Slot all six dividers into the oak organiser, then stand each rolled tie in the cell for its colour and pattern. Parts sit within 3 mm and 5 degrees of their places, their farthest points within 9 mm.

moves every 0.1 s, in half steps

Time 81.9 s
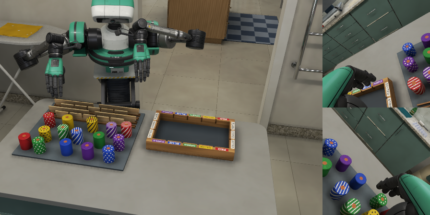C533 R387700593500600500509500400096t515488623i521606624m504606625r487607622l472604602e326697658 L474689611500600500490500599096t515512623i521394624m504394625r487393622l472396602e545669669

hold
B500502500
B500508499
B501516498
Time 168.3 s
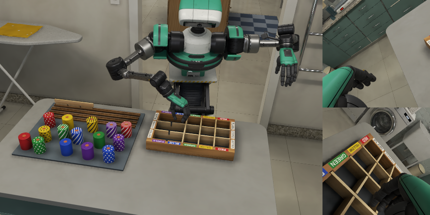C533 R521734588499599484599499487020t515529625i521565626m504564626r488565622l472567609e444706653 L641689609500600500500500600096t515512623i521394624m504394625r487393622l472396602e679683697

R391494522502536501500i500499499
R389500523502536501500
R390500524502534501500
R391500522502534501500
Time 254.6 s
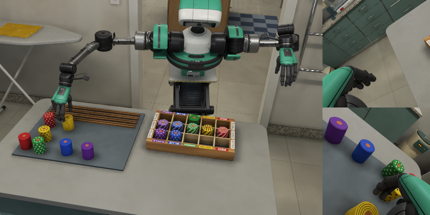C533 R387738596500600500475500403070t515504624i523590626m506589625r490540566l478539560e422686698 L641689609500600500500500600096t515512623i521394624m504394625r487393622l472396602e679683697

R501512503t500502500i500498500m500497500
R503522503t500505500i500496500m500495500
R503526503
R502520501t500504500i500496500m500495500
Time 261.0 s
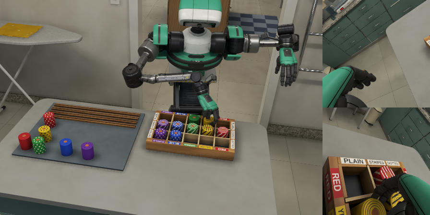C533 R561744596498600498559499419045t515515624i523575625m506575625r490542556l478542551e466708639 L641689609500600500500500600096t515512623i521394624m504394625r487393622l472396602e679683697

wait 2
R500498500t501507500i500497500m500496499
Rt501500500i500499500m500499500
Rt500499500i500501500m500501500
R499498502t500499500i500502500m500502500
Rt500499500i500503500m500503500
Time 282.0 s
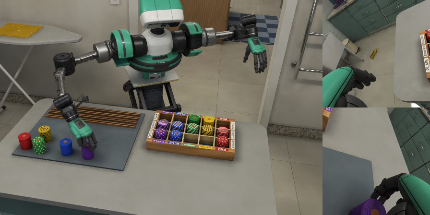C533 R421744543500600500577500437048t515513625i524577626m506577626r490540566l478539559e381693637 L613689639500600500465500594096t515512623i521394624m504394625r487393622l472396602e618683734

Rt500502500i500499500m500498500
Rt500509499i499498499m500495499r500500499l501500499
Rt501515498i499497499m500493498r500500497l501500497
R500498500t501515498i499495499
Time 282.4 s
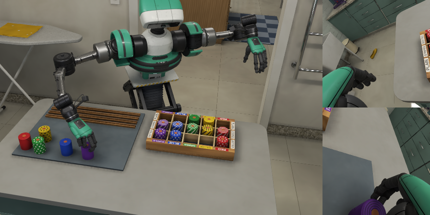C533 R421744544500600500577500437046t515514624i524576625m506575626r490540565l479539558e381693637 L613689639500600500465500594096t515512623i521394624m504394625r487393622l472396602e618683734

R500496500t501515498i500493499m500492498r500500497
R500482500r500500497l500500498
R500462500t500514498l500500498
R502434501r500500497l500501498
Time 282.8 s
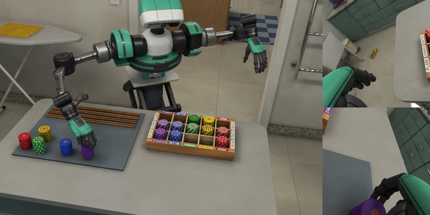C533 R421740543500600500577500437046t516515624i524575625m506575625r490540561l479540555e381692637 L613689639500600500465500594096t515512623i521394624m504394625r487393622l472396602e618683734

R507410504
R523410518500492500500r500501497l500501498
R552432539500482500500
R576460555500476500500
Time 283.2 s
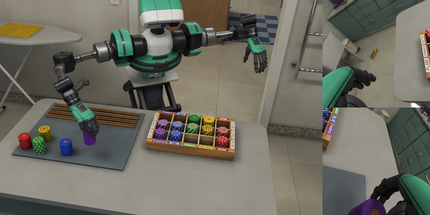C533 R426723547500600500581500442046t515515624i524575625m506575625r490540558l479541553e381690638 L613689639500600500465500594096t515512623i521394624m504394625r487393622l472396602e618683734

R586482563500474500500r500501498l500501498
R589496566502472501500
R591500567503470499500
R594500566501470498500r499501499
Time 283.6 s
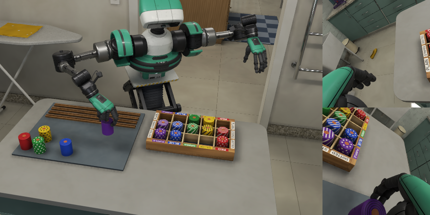C533 R445721561499600500591500459046t515515624i524575625m506575625r490541557l478542551e381689638 L613689639500600500465500594096t515512623i521394624m504394625r487393622l472396602e618683734

R592500565501470498500e506504487
R591498567501470498500e513506479
R591498567500472500500e517512474
R591500567500472500500e524516468
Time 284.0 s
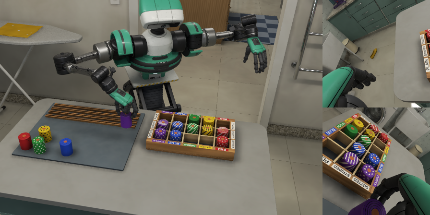C533 R462721573500600500597500477046t515515624i524575625m506575625r490542556l478542551e383691635 L613689639500600500465500594096t515512623i521394624m504394625r487393622l472396602e618683734

R590498564501470498500
R589498566501470498500
R591498567500472500500
R592498565500472500500
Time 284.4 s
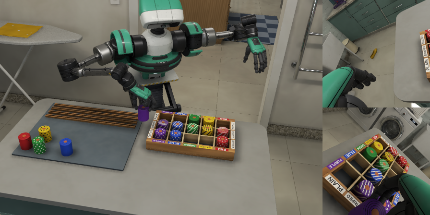C533 R484721589500600500600500501046t515515624i524575625m506575625r490542556l478542551e391696626 L613689639500600500465500594096t515512623i521394624m504394625r487393622l472396602e618683734

R592498565501472498500
R589504566501472498500e563520452
R584516562500472500500e563518456
R566528550500478500500
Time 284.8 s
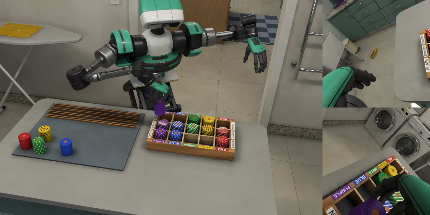C533 R503723603500600500598500521046t515515624i524575625m506575625r490542556l478542551e404701615 L613689639500600500465500594096t515512623i521394624m504394625r487393622l472396602e618683734

R537540527501488498500
R513538511
R501520503
R499504502500500500500
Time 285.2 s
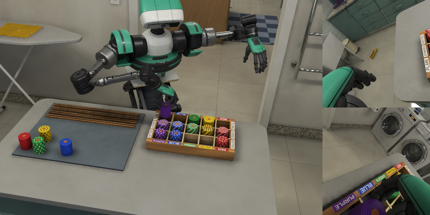C533 R508730606500600500596500527046t515515624i524575625m506575625r490542556l478542551e407704614 L613689639500600500465500594096t515512623i521394624m504394625r487393622l472396602e618683734

hold
R500498500
R501510498
R501528498499500497500
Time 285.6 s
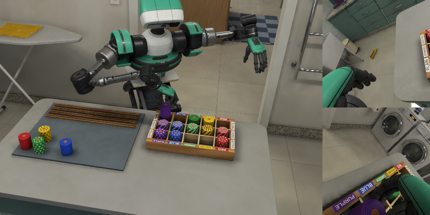C533 R508730606500600500596500527046t515515624i524575625m506575625r490542556l478542551e407704614 L613689639500600500465500594096t515512623i521394624m504394625r487393622l472396602e618683734

R503544499
R502554501
R500550500
R500538500
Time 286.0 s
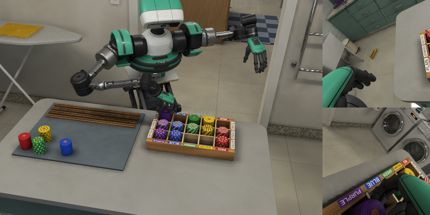C533 R509741606501600500596499527046t515515624i524575625m506575625r490542556l478542551e406708616 L613689639500600500465500594096t515512623i521394624m504394625r487393622l472396602e618683734

R500522500
hold
R499502502
R499500502
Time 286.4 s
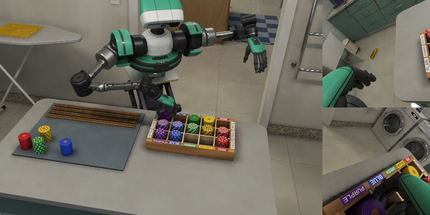C533 R509744606501600499596499527045t515515624i524575625m506575625r490542556l478542551e406709617 L613689639500600500465500594096t515512623i521394624m504394625r487393622l472396602e618683734

Rt502514498i499493499r500501500
Rt501507499i499497499m500496499
R500498500t501500500i500500501m500499500r500499500
Rt500499500i500501500m500501500r500499500
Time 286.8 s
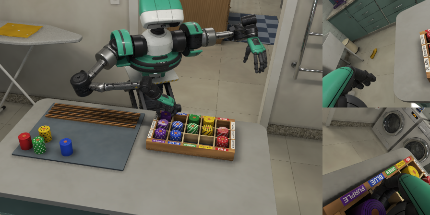C533 R509744606501600499596499527047t516514624i524576625m506576625r490542556l478542551e406709617 L613689639500600500465500594096t515512623i521394624m504394625r487393622l472396602e618683734

Rt500499500i500502500m500502500
Rt499498500i500502500m500503500
Rt499498500i500503500m500503500
R500488500t499492500i500509500m500509500r500500503l500499503
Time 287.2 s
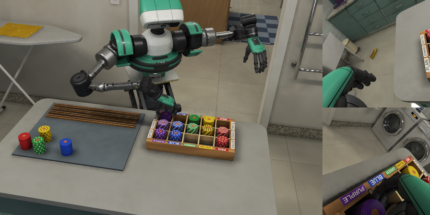C533 R509743606501600499596499527053t515511624i524579626m506579626r490541556l478542551e406709617 L613689639500600500465500594096t515512623i521394624m504394625r487393622l472396602e618683734

R498466499t500492500i500511500m500511500r500499503
R482452490500506500500t500494500r500499507l501498506
R455450470500514500500l500499503
R431462455500522500500l500500503
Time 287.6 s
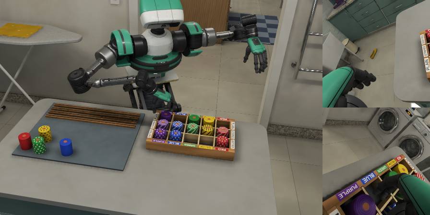C533 R503734602501600499598499520070t515504624i524589626m506589626r490540563l478540556e403705618 L613689639500600500465500594096t515512623i521394624m504394625r487393622l472396602e618683734

R415482446500528500500r500500502l500500502e435462543
R408496441501530503500r500500502e432460551
R406500441501530503500r500500502
R404500446500530500500r500500502l501500501
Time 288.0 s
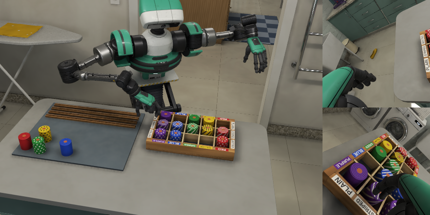C533 R483733590500600499600500499070t515504624i524589626m506589626r490540565l478540558e389697628 L613689639500600500465500594096t515512623i521394624m504394625r487393622l472396602e618683734

R400502453500530500500
R398500459500530500500
R397500461499530502500l500499501
R397498461499532502500
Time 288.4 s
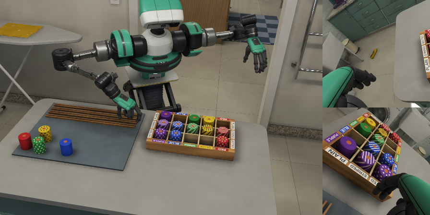C533 R461733581500600499597499476070t515504624i524589626m506589626r490540566l479539559e379688642 L613689639500600500465500594096t515512623i521394624m504394625r487393622l472396602e618683734

R398500459502532501500
R398500457502530501500
R400500453500530500500
R402500452499530502500
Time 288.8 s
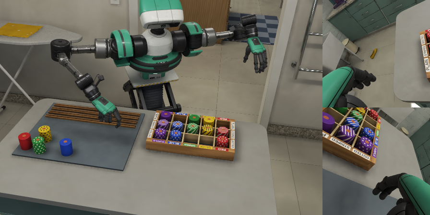C533 R440733572501600500589499455070t515504624i524589626m506589626r490540566l478539560e375680651 L613689639500600500465500594096t515512623i521394624m504394625r487393622l472396602e618683734

R402500452499530502500
R403500450500530500500
R401500450500530500500
R400502451501530503500
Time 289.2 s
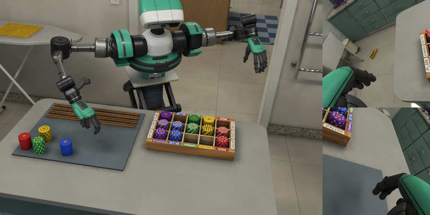C533 R419733561501600500577500437070t515504624i524589626m506589626r490540566l478539560e374678654 L613689639500600500465500594096t515512623i521394624m504394625r487393622l472396602e618683734

R402500452499532502500
R407500451500530500500
R412502455500528500500
R430512464499522502500
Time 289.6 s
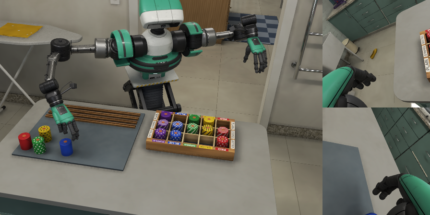C533 R400733551501600500562500422070t515504624i524589626m506589626r490540566l478539560e375680652 L613689639500600500465500594096t515512623i521394624m504394625r487393622l472396602e618683734

R455524478499514502500
R479526489499506502500
R492516497
hold
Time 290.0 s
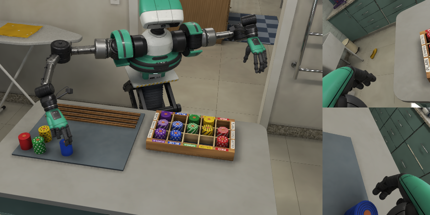C533 R395738549500600500559500419070t515504624i524589626m506589626r490540566l478539560e375681650 L613689639500600500465500594096t515512623i521394624m504394625r487393622l472396602e618683734

hold
R500498500
R503506499t500506500i500496500m500495500
R504520499
R504528501m500495500
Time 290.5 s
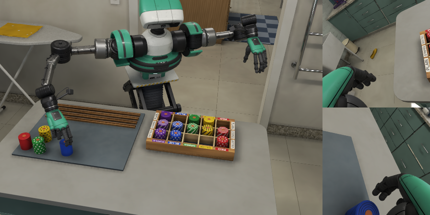C533 R396739549500600500559500419063t515508624i524586626m506586626r490540566l478539560e375682650 L613689639500600500465500594096t515512623i521394624m504394625r487393622l472396602e618683734

R502526501t500505500i500496500m500495500
R502518501t500505500i500496500m500495500
Ri500496500m500495500
Rt500504500i500495500m500495500
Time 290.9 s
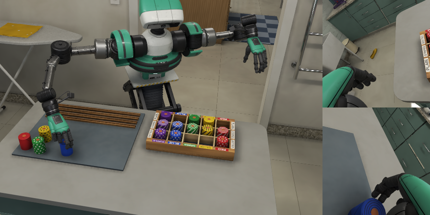C533 R396743549500600500559500419053t515513624i524582626m506580626r490540566l478539560e375682649 L613689639500600500465500594096t515512623i521394624m504394625r487393622l472396602e618683734

Rt500504500i500495500m500494500
Rt500504500i500495500m500494500
Rt500499500i500495500m500499500
Ri500494500
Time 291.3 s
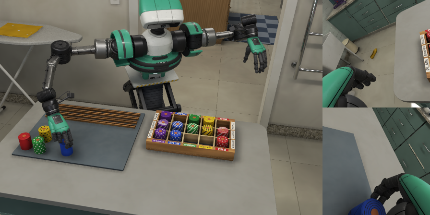C533 R396743549500600500559500419048t515514624i524577626m506577626r490540566l478539560e375682649 L613689639500600500465500594096t515512623i521394624m504394625r487393622l472396602e618683734

Rt500503500i499498500m500497499
Rt500510499i499498499m500495498r500500498l501501499
Rt501515498i499496499m500493498r500500497l501500497
R500498500t501515498i499494499m500493498
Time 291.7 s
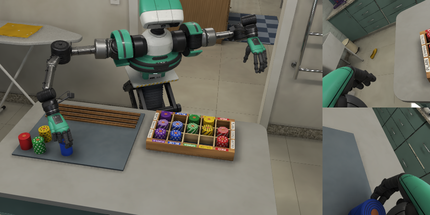C533 R396743549500600500559500419046t515515624i524576625m506576625r490540565l479539559e375682649 L613689639500600500465500594096t515512623i521394624m504394625r487393622l472396602e618683734

R500494500r500500497l501500497
R500482500m500492498r500500497l501500497
R500462500
R504436501r500500497l500500498
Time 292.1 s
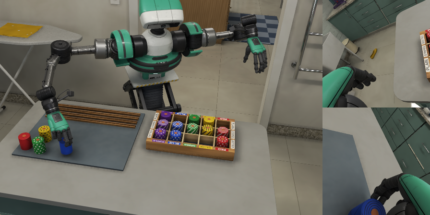C533 R396740549500600500559500419045t515515624i524576625m506576625r490540561l479539555e375681650 L613689639500600500465500594096t515512623i521394624m504394625r487393622l472396602e618683734

R507410504r500500497l500500498
R527410513e496494511
R559434524i500494499r500501497l500501498
R587462536
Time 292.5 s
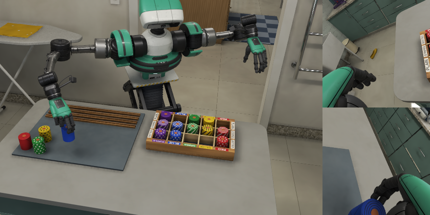C533 R402723552500600500559500419045t515515624i524576625m506575625r490540558l479539553e375680652 L613689639500600500465500594096t515512623i521394624m504394625r487393622l472396602e618683734

R598484542
R602496541
R605500538t500514498r499501499l500501499
R607500534
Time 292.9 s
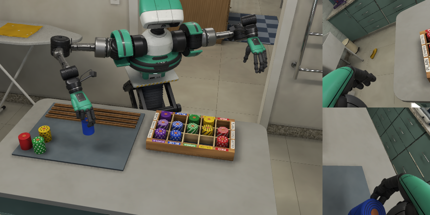C533 R421721559499600500558500419045t515515624i524575625m506575625r490541557l479540552e374677655 L613689639500600500465500594096t515512623i521394624m504394625r487393622l472396602e618683734

R609498526
R611498523r500502499l500501500
R612500519
R610500518
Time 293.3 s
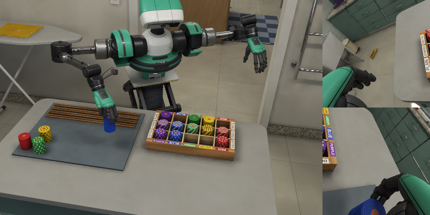C533 R444721565500600500559500419045t515515624i524575625m506575625r490542556l478542551e376683647 L613689639500600500465500594096t515512623i521394624m504394625r487393622l472396602e618683734

R610498518
R608498524
R608498530e548550432
R606498536e557544433
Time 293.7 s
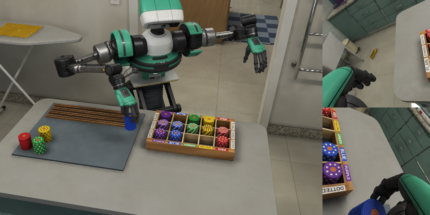C533 R467721570500600500559500419045t515515624i524575625m506575625r490543556l478542551e385694632 L613689639500600500465500594096t515512623i521394624m504394625r487393622l472396602e618683734

R605498538e565540433
R605500540e573538434
R604498542e583532437
R602500549e584526444
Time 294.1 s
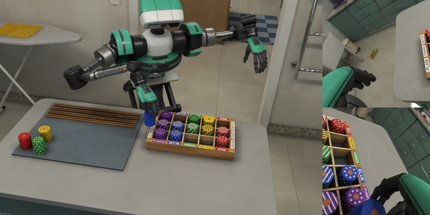C533 R492721579500600500559500419045t515515624i524575625m506575625r490543556l478542551e400702618 L613689639500600500465500594096t515512623i521394624m504394625r487393622l472396602e618683734

R596498558
R590498564
R589498568
R584506569
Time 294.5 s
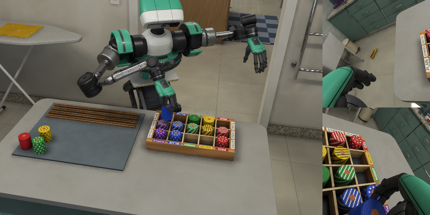C533 R512721592500600500559500419045t515515624i524575625m506575625r490543556l478542551e419706609 L613689639500600500465500594096t515512623i521394624m504394625r487393622l472396602e618683734

R581516567
R562528553
R536540531e530514498
R513538513
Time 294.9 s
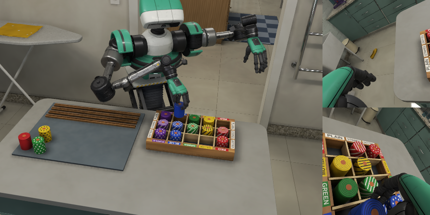C533 R525727603500600500559500419045t515515624i524575625m506575625r490543556l478542551e432709606 L614689639500600500465500594096t515512623i521394624m504394625r487393622l472396602e618683734

R501520503
hold
hold
hold
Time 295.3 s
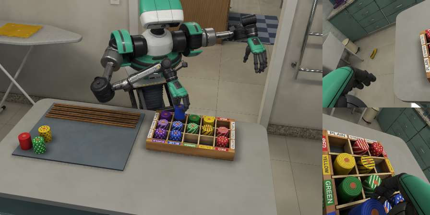C533 R526730603500600500559500419045t515515624i524575625m506575625r490543556l478542551e432710607 L613689639500600500465500594096t515512623i521394624m504394625r487393622l472396602e618683734

R502518501
R503538499t502514498m500493499
R503552499
R500552500
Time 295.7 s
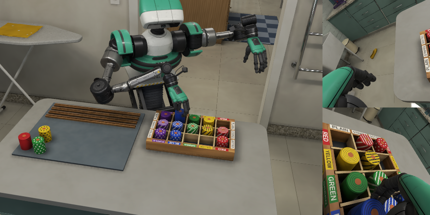C533 R526738603500600500559500419045t516515624i524575625m506576626r490543556l478542551e431713608 L613689639500600500465500594096t515512623i521394624m504394625r487393622l472396602e618683734

R499542502
R499530502
R500516500
hold
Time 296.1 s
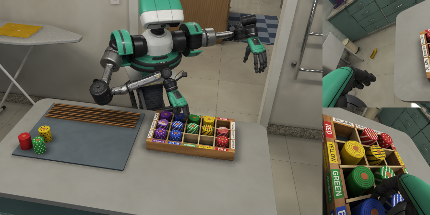C533 R526743603500600500559500419045t516515624i524575625m506575626r490543556l478542551e429716610 L613689639500600500465500594096t515512623i521394624m504394625r487393622l472396602e618683734

hold
hold
R499498497499502502500t499514498
R497496497
R498500499
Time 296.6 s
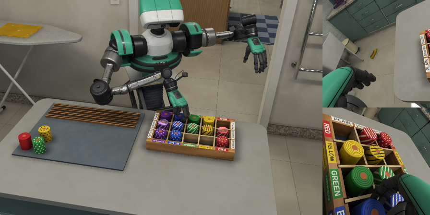C533 R526743603499600500558500419045t515515624i524575625m506576626r490543556l478542551e430716609 L613689639500600500465500594096t515512623i521394624m504394625r487393622l472396602e618683734

R498502499
hold
R500502500
hold
